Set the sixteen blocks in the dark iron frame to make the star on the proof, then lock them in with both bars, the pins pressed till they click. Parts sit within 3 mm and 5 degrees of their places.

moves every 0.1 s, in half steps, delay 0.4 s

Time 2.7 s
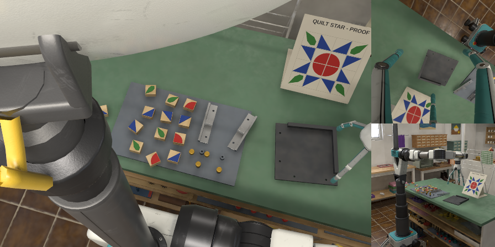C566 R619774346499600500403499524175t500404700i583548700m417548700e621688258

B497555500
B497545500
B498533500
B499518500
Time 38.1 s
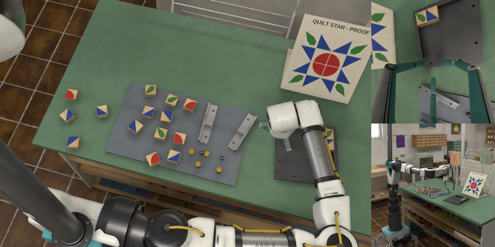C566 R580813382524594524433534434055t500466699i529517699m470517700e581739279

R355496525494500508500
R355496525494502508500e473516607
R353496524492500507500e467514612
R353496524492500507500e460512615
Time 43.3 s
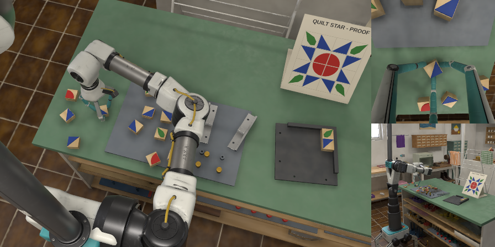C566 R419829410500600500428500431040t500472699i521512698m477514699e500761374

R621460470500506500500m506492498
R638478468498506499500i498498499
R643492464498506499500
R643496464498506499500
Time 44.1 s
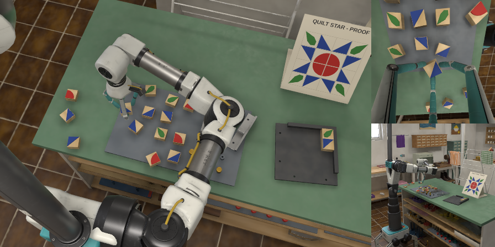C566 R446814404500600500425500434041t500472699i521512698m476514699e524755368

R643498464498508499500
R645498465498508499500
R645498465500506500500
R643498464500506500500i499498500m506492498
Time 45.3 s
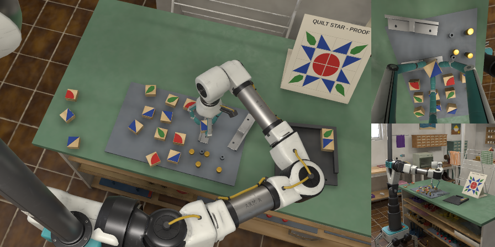C566 R518814388500600500418500443041t500472699i521512699m476513699e572751321

R645498465501506498500
R645498465501508498500
R643496464
R643496464500506497500
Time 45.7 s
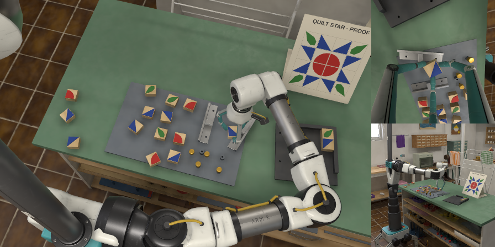C566 R542814382499600499416499446041t500472699i521512699m476513699e578747304

R643496464500506497500
R643498464501508498500
R643498464501508498500
R644496462501508498500
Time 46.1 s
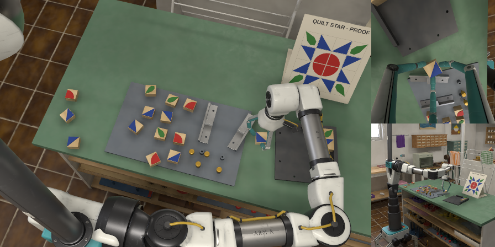C566 R566814377499600500414499450041t500472699i521512699m476513699e581744291

R640496464
R638496465500506497500
R621502470500506497500
R598510475500508497500
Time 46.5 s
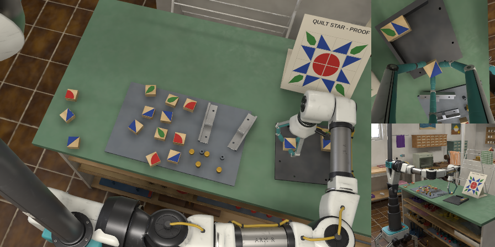C566 R590815372499600500412499453041t500472699i521512699m476513699e581742283

R566516481
R536516489
R514512495
hold
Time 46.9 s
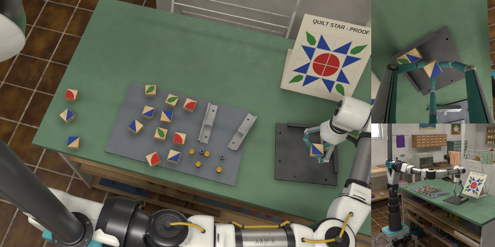C566 R612815367499600500410499456041t500472699i521512699m476513699e581742282

hold
hold
hold
hold
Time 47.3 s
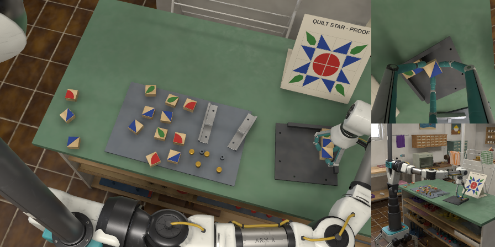C566 R618818365500600500409500458041t500472699i521512699m476513699e581743283

R497496498502500501500
R496494499
hold
hold
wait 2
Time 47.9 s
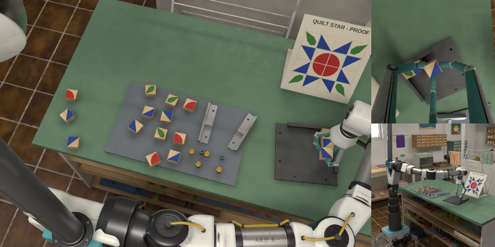C566 R618818365500600500409500458041t500472699i521512699m476513699e581743283

R497512500500498500500t500510497i494497498m510489496
R496528502500496500500t500511497i493496498m511489496
R496542502m511488496
R496544502
R496536499
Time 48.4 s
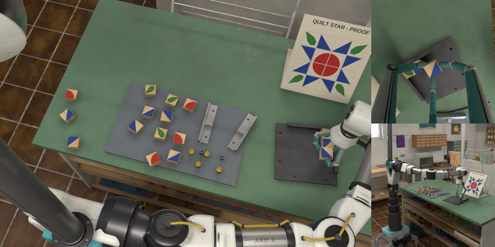C566 R618818365500600500409500458041t500472699i521512699m476513699e581743283

R498524499t500507499i496497499m509491497
Rt500503499i499499499m503497499
Rt500499500i501500500m499500500
Rt500499500i501501500m499501500
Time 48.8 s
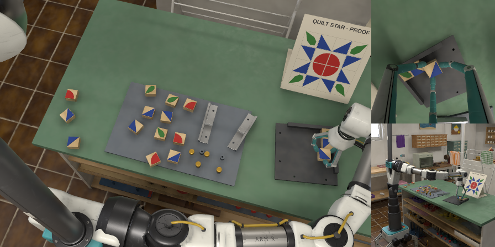C566 R618824366500600500410500456040t500472698i520512698m476513699e581744284

Rt500499500i502501500m499501500
Ri501501500m499500500
R497496498501500496500
R492494497506502485500
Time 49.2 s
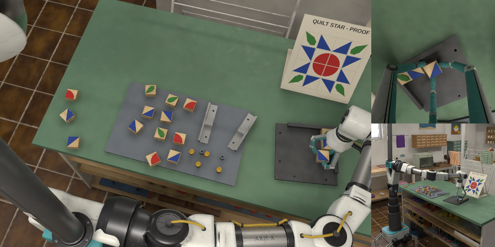C566 R618827366500600500410500456042t500471699i521512698m475514699e581745284

R491490496513504469500
R485488494518504459500
R483488493520502455500t500501501i500500501m503499500
R484490495522496457500t500503501m504498500
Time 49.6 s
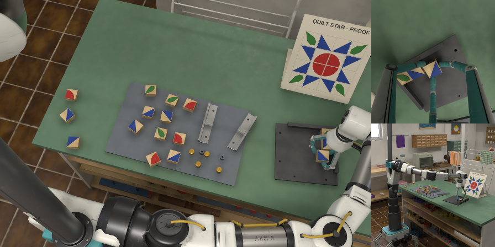C566 R618827366500600500410500456045t500470699i522513698m474515699e581745284

R488492496521488461500t500503501i500500501
R498494499516476472500t500503499i497498499m504498499
R512496501510468483500t500507498i491495498m509495498
R520498503506472492500t500501500i500500501m500500501
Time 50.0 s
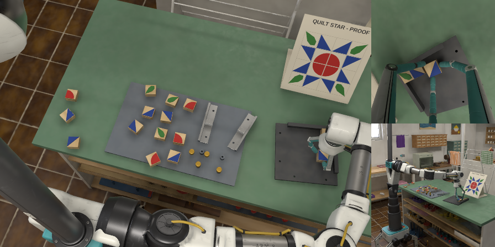C566 R618826366516598507411517459045t500470699i522513698m473515699e581741274

R522498504i503502501m497502501
R518498503i504502501
R510498503
hold
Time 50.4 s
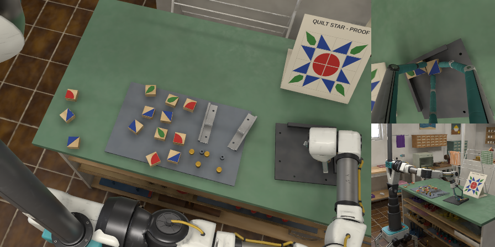C566 R619825366535591520421541453034t500475698i519511698m480511699e580737266

Ri499499500
Ri499498500m501499500
Ri498498500
Rm501498500
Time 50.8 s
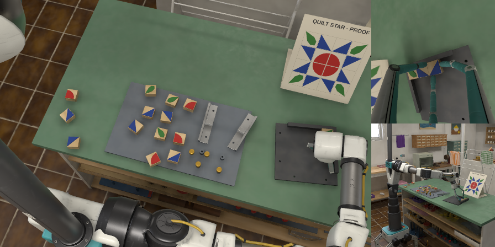C566 R622825367535591524425542448040t500474699i524514700m477514700e580737265

Ri498498499
R494494495t500496500i501499499m498500499
R486488489
R478470489t500495500i504501499m495502499
R473444493497496500500t500495500i505503500m495503500
R457430508494490501500
R427438528489484502500i502502501
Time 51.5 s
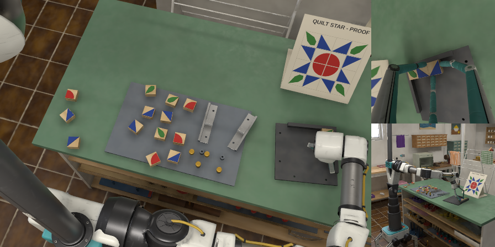C566 R623825367534591524425542448042t500473699i524514700m476514700e580737264

R396458543486478502500
R376478553483474503500
R367488556483472503500
R364494556485472504500e510522574
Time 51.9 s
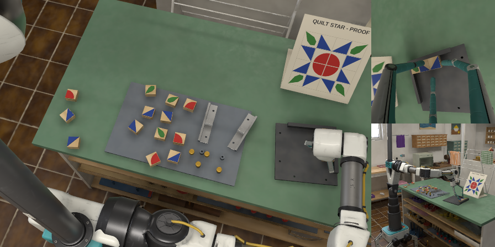C566 R618817367534591524427541446054t500466699i529516699m471516699e579735262

R364494556485472504500e506522579
R365496555485470504500
R365496555484470505500
R365498555485470507500
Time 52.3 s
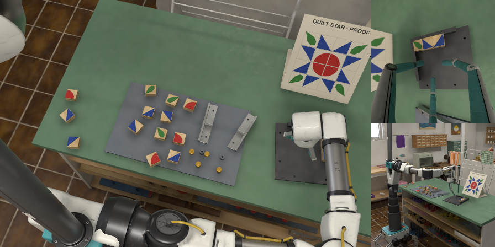C566 R598814375529593520435535432055t500466699i530517700m471516699e581738270

R364496556485472507500
R364496556488472506500
R365496555488470506500
R365496555488470506500
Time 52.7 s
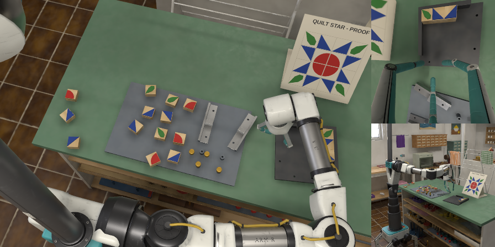C566 R576814383524596516447527420055t500466699i530517700m471516699e581742283

R365496555488470506500
R365496555488470506500
R365498555490470507500e455516608
R365496555490470507500e451512608
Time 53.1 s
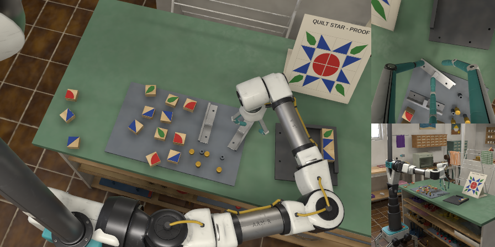C566 R554814392519597513460520411055t500466699i530517700m471516699e579747301

R365498555490470507500e445510606
R365498555490470507500
R364498556491470508500
R365496555491470508500
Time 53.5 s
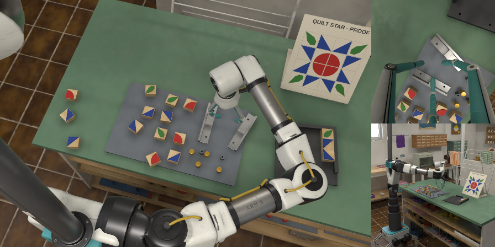C566 R533814401513599509475512404055t500466699i530517700m471516699e573750319

R368498554493470510500
R372498552493470510500
R386500547494470508500
R406506537496472509500
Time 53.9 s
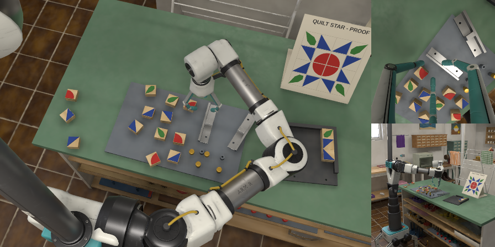C566 R511814410508600505491505401055t500466699i530517700m471516699e563752337

R434510526497478508500
R462514514
R484510505
hold
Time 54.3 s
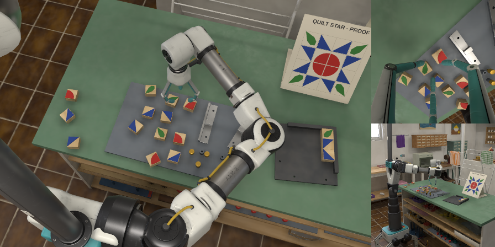C566 R490814418503600501508501400055t500466699i530517700m471516699e550753352

hold
hold
R497498498
hold
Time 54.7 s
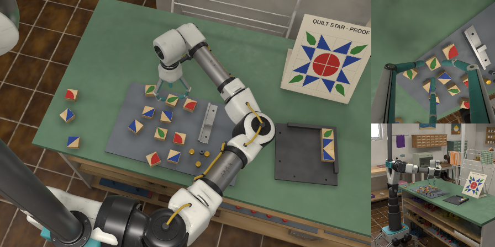C566 R484816421500600500515500401055t500466699i530517700m471516699e544754356

R497500498
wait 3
R500514497
R500532497
R500550497
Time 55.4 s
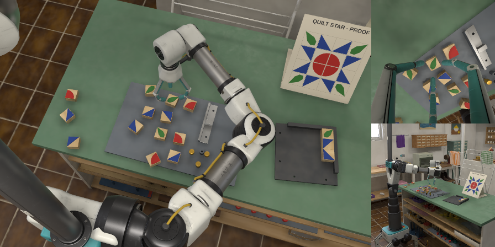C566 R484816421500600500515500401055t500466699i530517700m471516699e544755356

R498554499t500503500i497498500m502499501
R498546499t500508500i492496500m507497501
R498532499t500512500i490494500m510495500
R498518499t500503500i495497499m505497499
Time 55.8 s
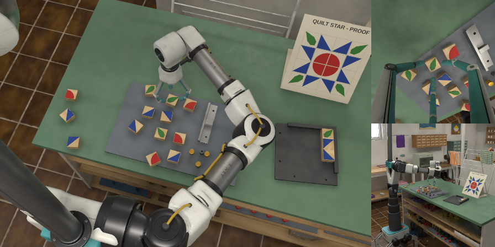C566 R484820421500600500515500401055t500466699i530517700m471516699e544756356

Rt500506498i492496497m508493497
Rt500510496i488494495m514489495
Ri490495497m513489496
Rm512489496
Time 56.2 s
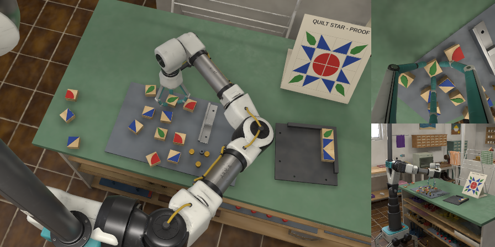C566 R484827421500600500515500401042t500472700i523513700m476515700e544759355

hold
R497488498t500508498i493496498m510490496
R497468498t500507499i494497499m509490497
R508444493501504498500i494498499m508490497
R526422485501512498500t500507499i495498499m507491498
R554424470500520500500i496499499
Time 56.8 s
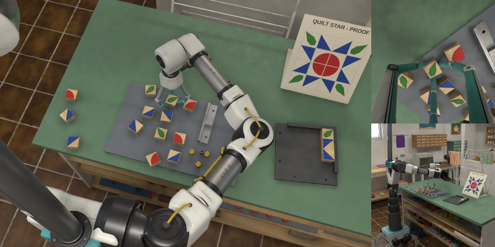C566 R484828421500600500515500401039t500473698i520511698m477515699e544760355

R586442454500526500500t500507499
R609466443500530500500i497498499
R620484435498532499500i498498499
R623494434498534499500
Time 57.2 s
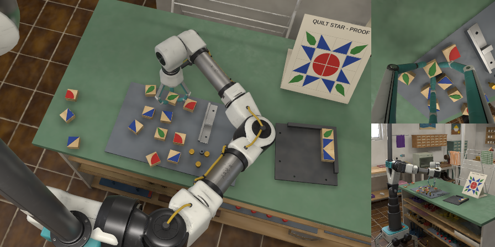C566 R485821420500600500513500401040t500472699i520512699m476514699e545757355

R625496435498534499500t500506498m507492497
R625496435500534500500
R625496435500534500500
R624496432498534499500i498499500
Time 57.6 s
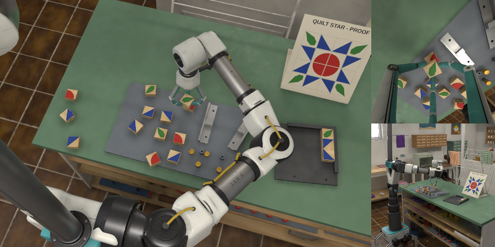C566 R499814414500600501500501400040t500472699i520512699m475514699e557754344

R626496434498534499500
R625498435498534499500
R625496435498534499500
R625496435500534500500
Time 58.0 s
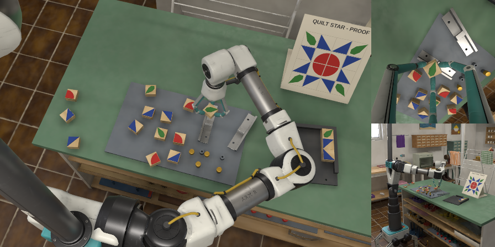C566 R519814403500600501481501402040t500472699i520512698m475514699e569753327

R624496432498534499500
R626496434501534498500
R623496434501532498500
R625496435501534498500i499499500
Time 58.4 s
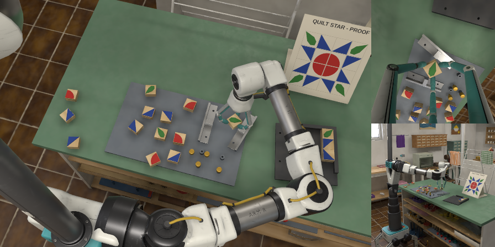C566 R540814393500600500463500407040t500472699i520512699m475514699e576750310

R626496434500534500500
R625496435500534500500
R626496434498534499500
R625496435500534497500
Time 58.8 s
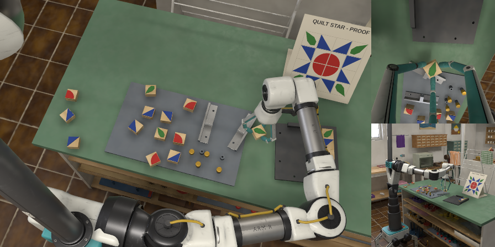C566 R564814382500600500444500417040t500472699i520512699m475514699e580747294

R626496434500534497500
R623496434501532498500
R619494436501532498500
R603500444501532498500
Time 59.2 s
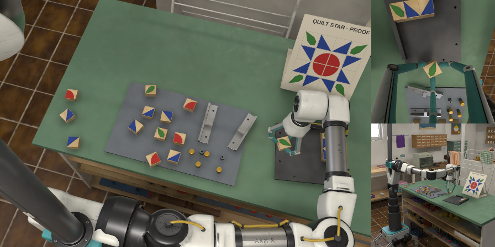C566 R584814371500600500429500430040t500472699i521512699m475514699e581743282

R583510454500532497500
R557516467500526497500
R531516481
R512510491
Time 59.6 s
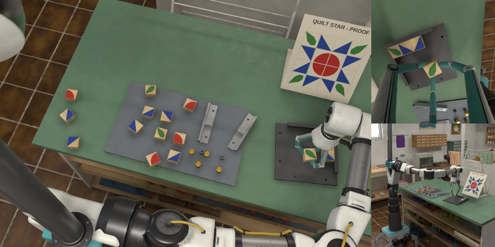C566 R605813361500600500417500444040t500472699i521512699m475514699e581740274

hold
R497500498500500500500
R496498499
Ri499498499
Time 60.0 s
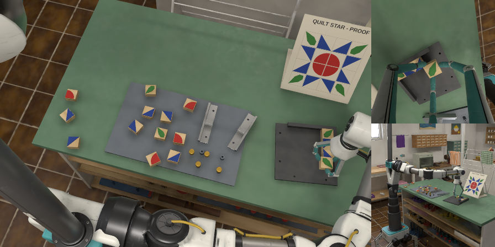C566 R616815356501600500410500457040t500472699i521512699m475514699e581740272

hold
hold
hold
hold
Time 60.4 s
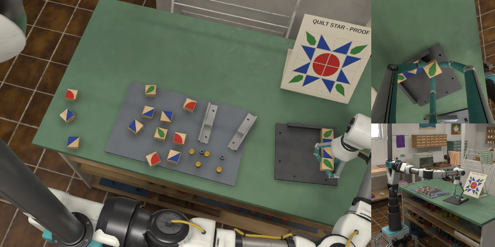C566 R617817355501600500409501458040t500472699i521512699m475514699e581740272

R497494500
hold
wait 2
R497516500502498501500t500510498i497498499m509491497
R499534502t500512497i494496498m512489496
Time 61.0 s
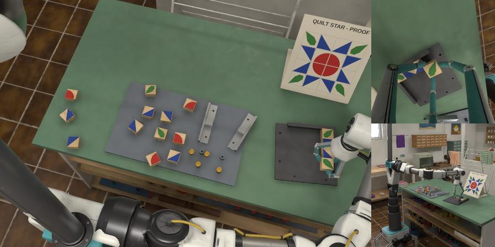C566 R617817355501600500409501458040t500472699i521511699m475514699e581740272

R497548500
R499548502i494496498m512488496
R497538498t500510498
R498524499500500500500t500508498i496497499m509491497
R498512499t500503499i499499499m503497499
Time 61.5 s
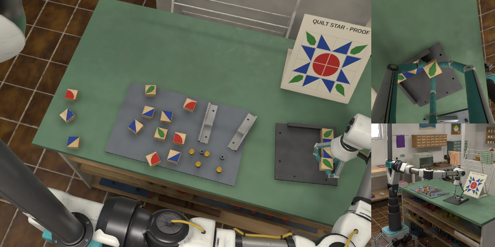C566 R617819355500600500410500457040t500473699i520511698m476514699e581740273

Rt500499500i501500500m499500500
Rt500499500i501501500m499501500
Rt500498500i502501500m498501500
hold
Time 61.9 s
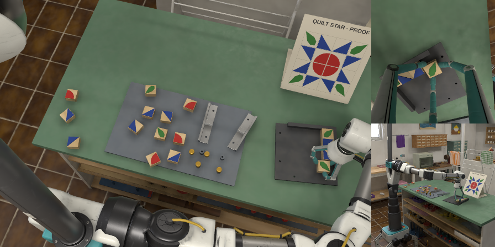C566 R617826356500600500410500457039t500473699i520511698m476514699e581742274

R496496499501500498500
R494494498506502485500i504502500
R491492498513504469500i504503501
R488490496518504459500t500499501
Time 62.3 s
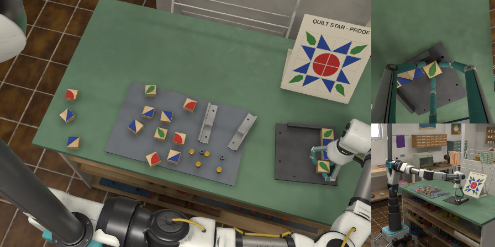C566 R617827356500600500410500457043t500471699i521512698m474515699e581742274

R484488495520500455500t500501501i499500501m502499500
R484490495522494457500t500504501i496498501m504498501
R488492496521486461500t500505500
R498494499517476470500t500502500i498499500m501499500e488476452
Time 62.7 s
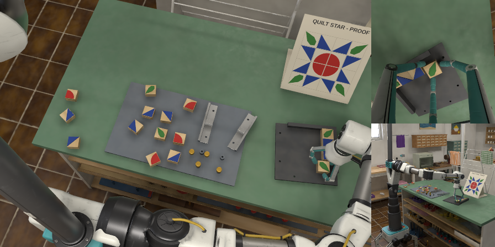C566 R618827356506600503410507458047t500470699i525514698m473516699e581740271

R513496499510468483500t500501500m502499500
R520498503506474492500
R523498502
R515498503
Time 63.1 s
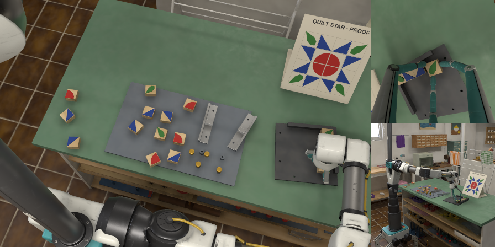C566 R617825356530594515415534459042t500473700i523513700m476514700e579734260

R508498503
hold
hold
Rm500498499
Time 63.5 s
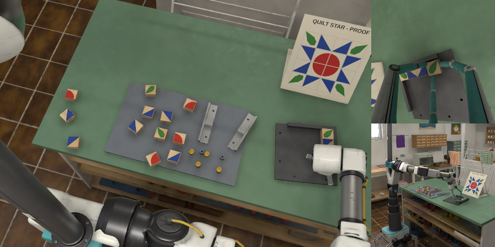C566 R621825357535591524425542449040t500474700i523513700m477514700e578732256

Ri498498500
Rm501497499
Ri498497500
R494494495t500497500i501499499m498499500
R486488489
R479468487t500495500i503501499m496501500
R476442489499498502500t500495500i505503500m495503500
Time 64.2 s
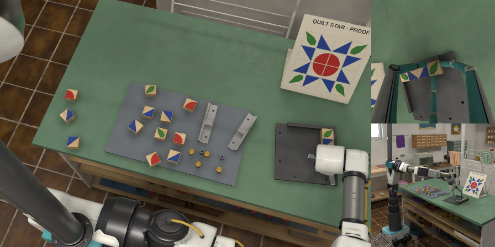C566 R622825357534591524425542449041t500474700i524514700m477514699e578732256

R455430497498498503500m496503500
R423438503494496505500t500498500
R388458510492496507500i501501500
R368476510491496508500
